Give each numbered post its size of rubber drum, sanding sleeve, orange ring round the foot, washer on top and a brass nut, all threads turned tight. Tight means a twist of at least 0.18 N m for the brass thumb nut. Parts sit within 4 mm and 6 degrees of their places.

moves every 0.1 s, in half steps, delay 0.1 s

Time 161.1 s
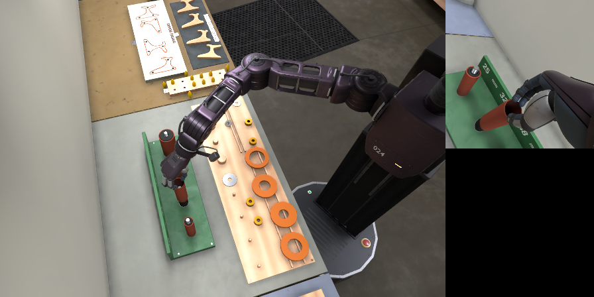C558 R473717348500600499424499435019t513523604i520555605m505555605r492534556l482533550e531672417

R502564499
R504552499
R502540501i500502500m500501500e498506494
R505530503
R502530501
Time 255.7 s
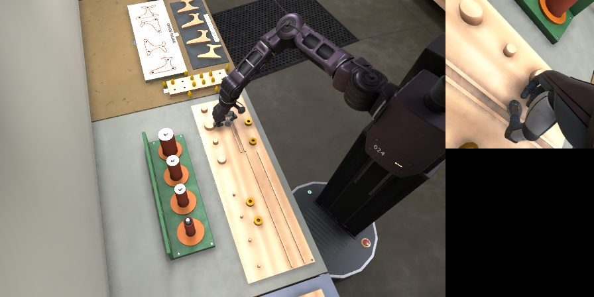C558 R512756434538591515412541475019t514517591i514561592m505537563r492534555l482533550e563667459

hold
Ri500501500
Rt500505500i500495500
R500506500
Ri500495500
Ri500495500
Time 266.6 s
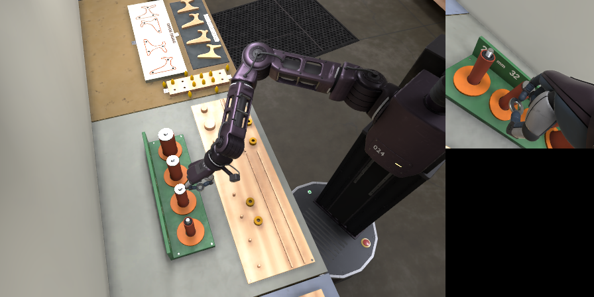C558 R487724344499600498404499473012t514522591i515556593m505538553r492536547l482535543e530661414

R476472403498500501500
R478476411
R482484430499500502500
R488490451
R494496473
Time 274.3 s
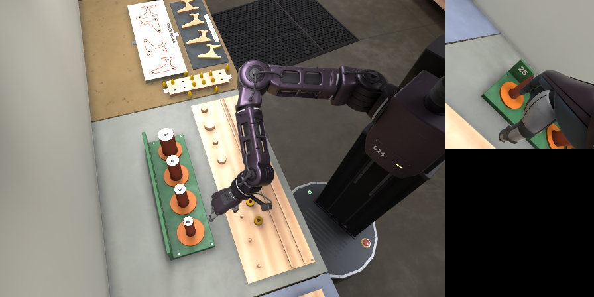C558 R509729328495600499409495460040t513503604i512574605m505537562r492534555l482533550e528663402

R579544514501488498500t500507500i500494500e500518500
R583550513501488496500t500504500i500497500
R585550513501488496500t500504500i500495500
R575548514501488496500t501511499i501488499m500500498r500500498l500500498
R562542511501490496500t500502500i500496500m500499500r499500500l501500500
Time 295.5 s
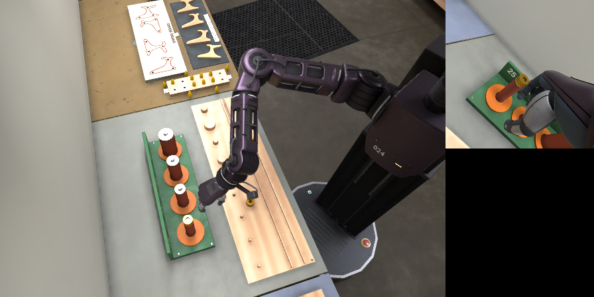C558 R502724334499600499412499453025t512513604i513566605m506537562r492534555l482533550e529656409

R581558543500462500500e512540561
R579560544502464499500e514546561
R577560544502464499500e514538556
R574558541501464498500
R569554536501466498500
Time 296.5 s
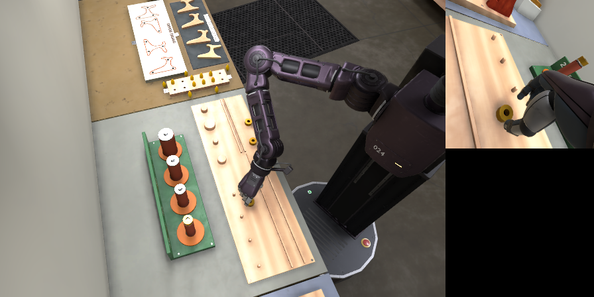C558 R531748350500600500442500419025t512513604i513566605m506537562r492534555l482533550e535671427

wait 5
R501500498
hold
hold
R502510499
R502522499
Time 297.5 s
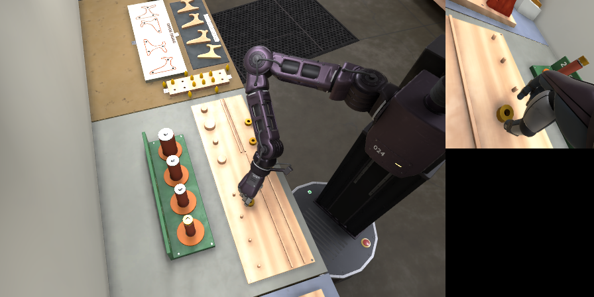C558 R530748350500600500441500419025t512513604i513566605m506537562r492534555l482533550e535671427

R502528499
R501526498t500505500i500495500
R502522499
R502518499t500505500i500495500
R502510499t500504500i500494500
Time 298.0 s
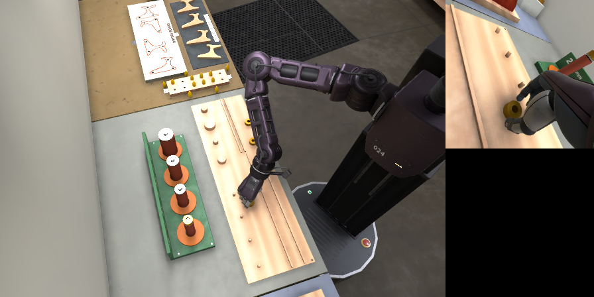C558 R530755350500600500442500419019t512518604i513561605m506537562r492534555l482533550e534674425

Rt500504500i500494500
R502500499i500494500
Rt500501500i500498499
Rt501506499i501493498m500500499r500500499
Rt501512497i502488496m500500497r500500497l500500498
Rt501515496i502485496
R499490498m500500497l501500498
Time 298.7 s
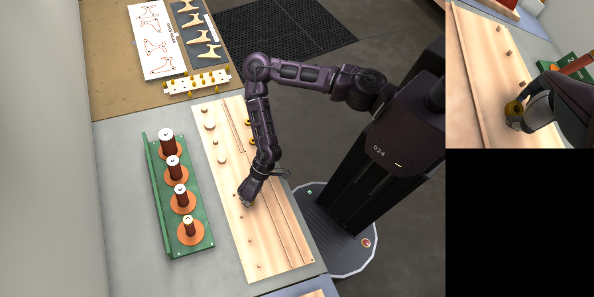C558 R530755350500600500442500419014t513520604i513556605m506537560r492534553l482533549e534675425

R495474497t501515496i502485496m500500497r500500498l501501498
R477456498r500500498
R449444498500502500500m500500497r500500498l500500498
R426438497500506500500
R417436495500506500500m500500498r500500498l500500498
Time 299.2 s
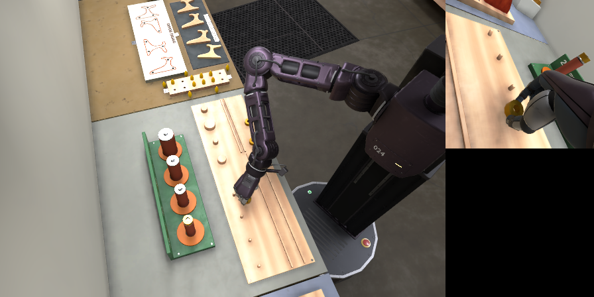C558 R523746350500600500441500419013t513521604i513556605m506537556r492534551l483534546e535669428

R413436494500506500500m500500498r500500498
R411436495501506502500
R411436495501506502500
R413436496498506501500m500501498r499501499l500501499
R413438496498506501500
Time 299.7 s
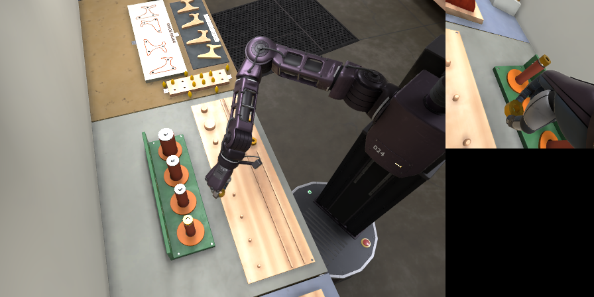C558 R500730349500600500436500423013t513521604i513556605m506537554r492534549l482534544e534662426

R412440497501506502500
R412446497501506502500
R417454495501506502500r500501499l500501499
R434472496
R458492498
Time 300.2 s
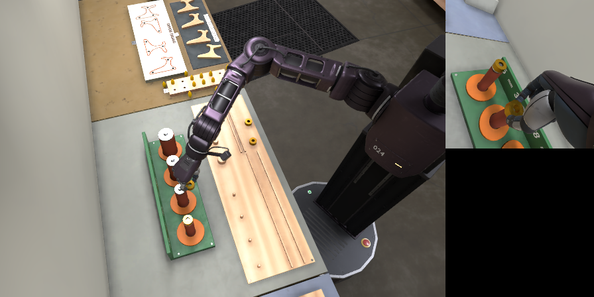C558 R477717348500600499433499426014t513521604i513556605m506538552r491535547l482535543e531658418

R479504500
R494504500
hold
hold
R504498499500502500500
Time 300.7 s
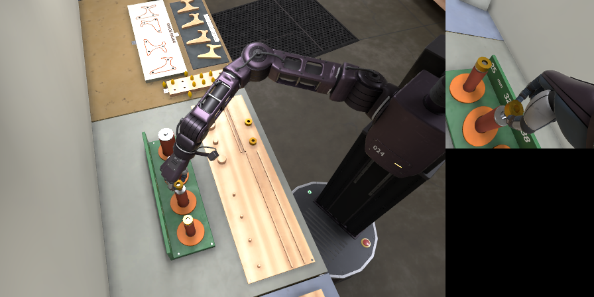C558 R473717348499600500432499426014t513521604i513556605m506538552r491535547l482536543e530659415

hold
R504504501
R504516501499500502500
R504520501
R502516501
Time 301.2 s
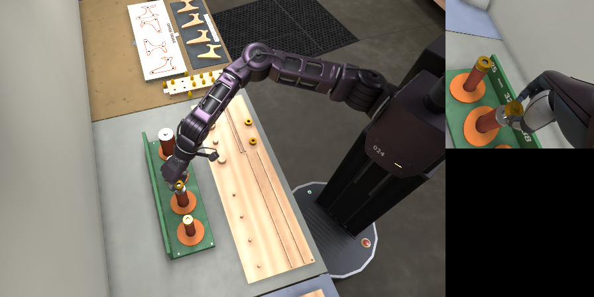C558 R473719348499600499432498427014t513521604i513556605m506538552r491535547l482536543e530660416

R502510499
R504508499
R504504499
R504502499
hold
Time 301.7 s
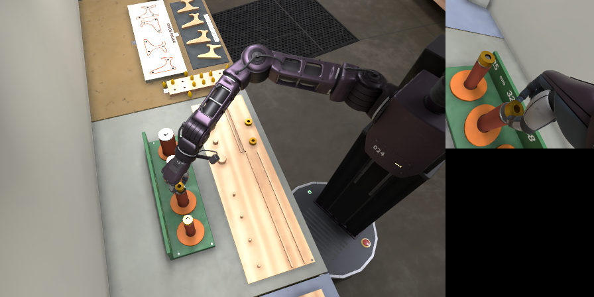C558 R473722348498600499432498427014t512520604i513556605m506538552r491535547l482536543e530661415

hold
Rt501507498i501493498
R504502507t501500500i500499500
R509502539500498500500t500498500i500502500
R514500569t500495500i500503500
R523500564500498500500t500494500i501502499m500499502r500500501l500500501
R532500530i502496499m500499505r500499505l500498504e514496533
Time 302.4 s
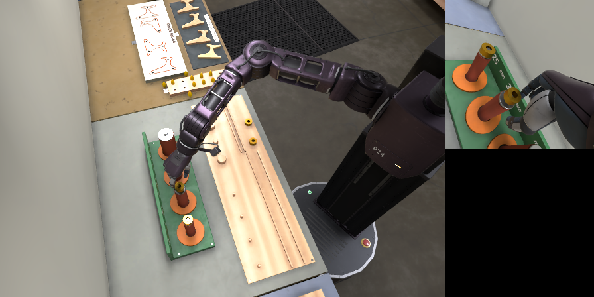C558 R475722358498600498433498426022t512517604i512565606m506538553r492535547l482536543e533662425

R534498480i501498499r500500504l500499503
R526500445502498499500i499500500m499500505r500499503l501498504
R513500432502496499500i500504501m499500505r500500502l500500502
R497502440i500512502
R477502478500496500500i499516503m500499503r500500502l500500501
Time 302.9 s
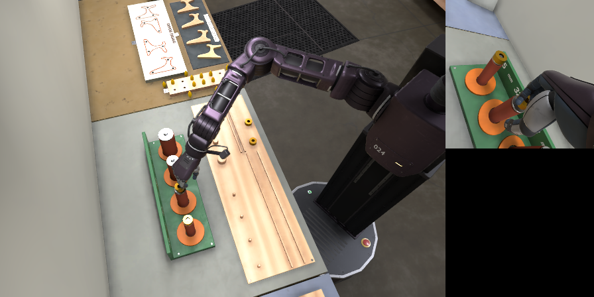C558 R480722348498600499434498425021t513514604i513560605m505537560r492534552l482534548e532660419

R468502520i500508501m500500502l500500501
R476498555i500501500r500500502
R490498565500498500500i500497499l500500501
R508498550i499491499
R526498519500498500500i500487500r500500501
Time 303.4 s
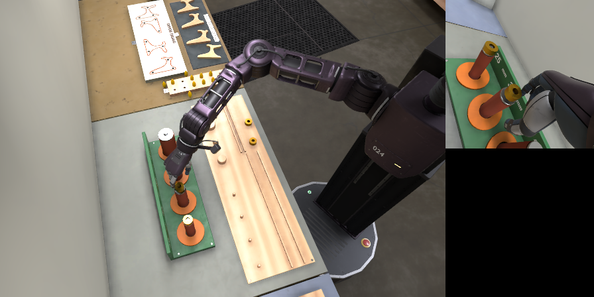C558 R474722358499600499436498423025t513514604i512567605m505537562r492534554l481534549e533662424

R533498476501498502500
R528500446501498502500i500499500r500499501e490486474
R516500433500496500500e483488455
R499500440i500513502l501499501
R477502478500498500500i499516502
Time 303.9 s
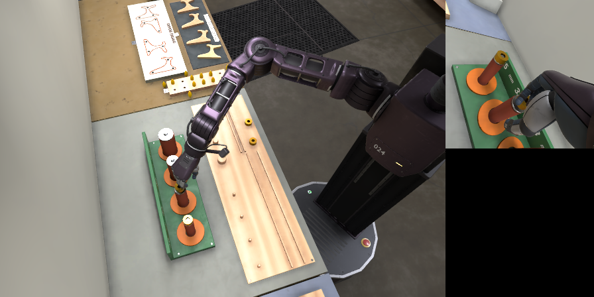C558 R479722348498600499437498422021t513514604i513559605m505537562r492534556l482533549e532660419

R468502520500498500500
R476500555500498500500i500501500
R489498564500498500500i500497500
R508500548500498500500i500491500
R526498519500496500500i501488500
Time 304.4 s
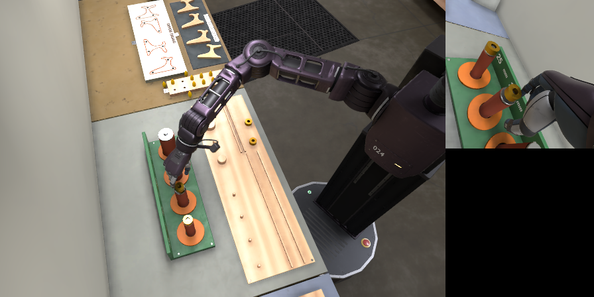C558 R474723358498600499439498421025t513514604i512567605m505537562r492533556l482533550e533662424

R535496477
R530500447i500498500
R518500432500498500500
R499500440500496500500i499510501
R477502478i499514502
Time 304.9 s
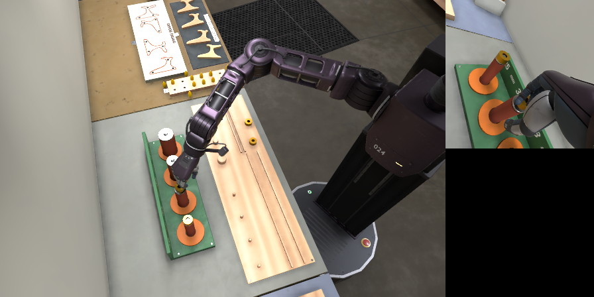C558 R479722349498600498440498420020t513514604i513558605m505537562r492533556l482533550e532662420

R468502520500498500500e498500494
R476500553500498500500i500502500
R487498564
R506500550500498500500i499491500
R525498520i501488500
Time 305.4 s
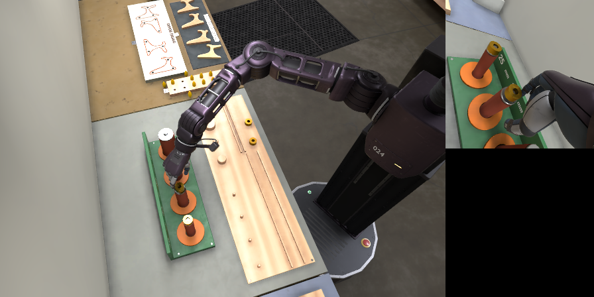C558 R474723358499600498442498419025t513514604i512568605m505537562r492533556l482533550e533663424

R535496477501498502500i501494500
R532498447502498501500i500499500
R520500434500496500500
R502502441500496500500i500512502
R477502480i499515502
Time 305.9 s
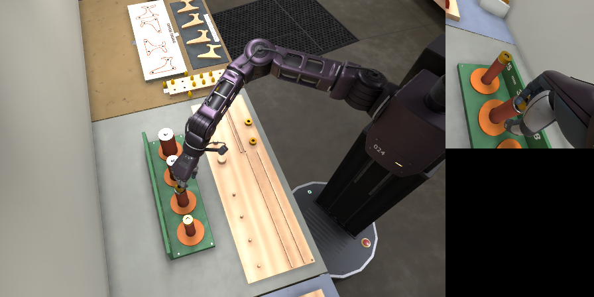C558 R479722349498600498444497417021t513514604i513559605m505537562r492533556l482533550e532662420

R466502520500498500500i499508500
R473498552500498500500i500501500
R486498565500498500500i500497500
R510500555500498500500i500491500
R533500534i501488499
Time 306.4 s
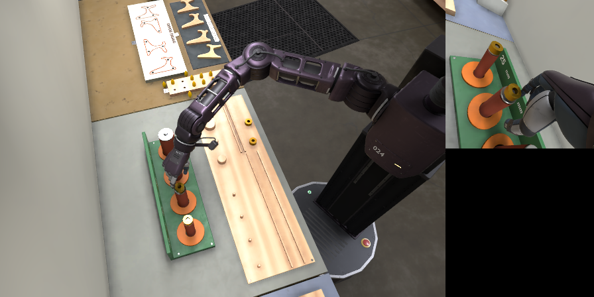C558 R474723359498600498445498416025t513514604i513567606m505537562r492533556l482533550e533664424

R529498514500498500500i500495499
Ri500499500
Ri500501501
hold
Ri500501500
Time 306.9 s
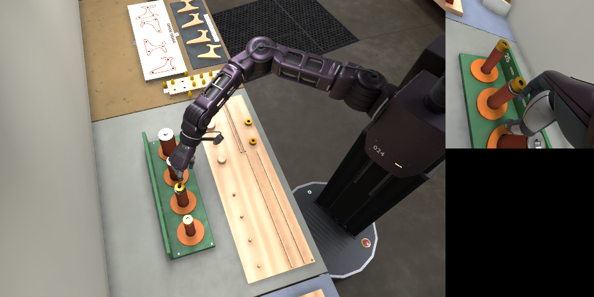C558 R477723361498600498446498416023t513514604i513564606m505537562r492533556l482533550e535664428

R504498484e496492487
R502498458
R509498437
R522500427
R513500432i499515502
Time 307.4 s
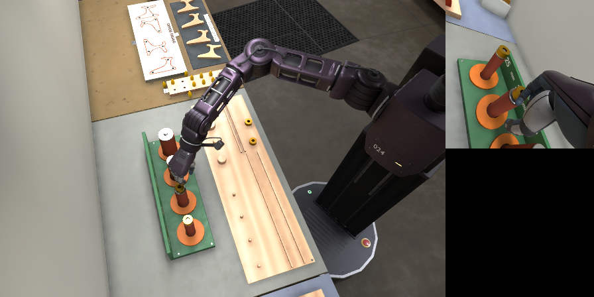C558 R479723352498600498445498416017t513514604i514550603m505537562r492533556l482533550e532662421

R481502458i498519503
R469502501i499505500
R483500542i500499500
R492496565
R487498568
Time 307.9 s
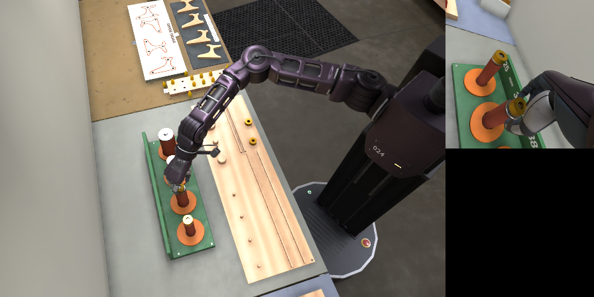C558 R475723352498600498446497416029t513514604i513574605m505537562r492533556l482533550e532663420

R493500560i500488500
R523500535i501485500
R534498496i500495500
R523498458i500500499e494488481
R514498435i500502500
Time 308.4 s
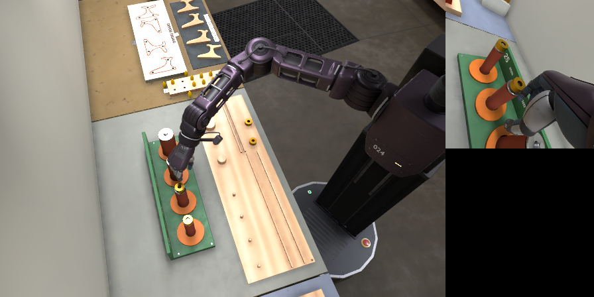C558 R477723358498600498446498416021t513514604i512559605m505537562r492533556l482533550e534663425

R520498427
R512500434i499515503
R482502459i499519503
R470502503i500505500
R483500540i500499500
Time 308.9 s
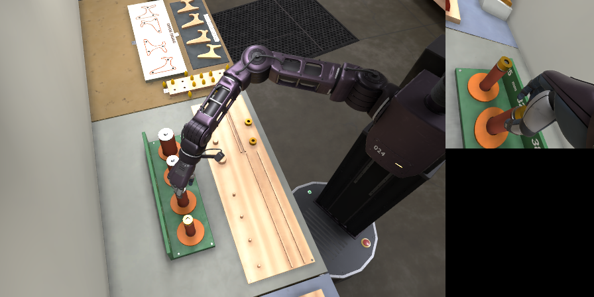C558 R476723347499600499446498416025t513514604i513567605m505537562r492533556l482533550e531663416

R491498563
R487498568
R493500560i500488500
R523500537i501485500
R535498498i500495500
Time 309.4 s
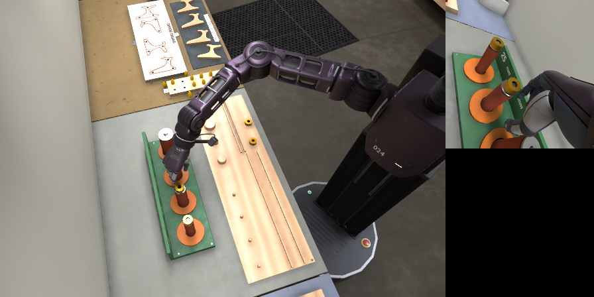C558 R475724361498600498446498416023t513514604i513564606m505537562r492533556l482533550e534664426

R523498458i499500500
R514498433i500502500
R520498427i500505500
R510500435i499516502e487488456
R480502460i499518502
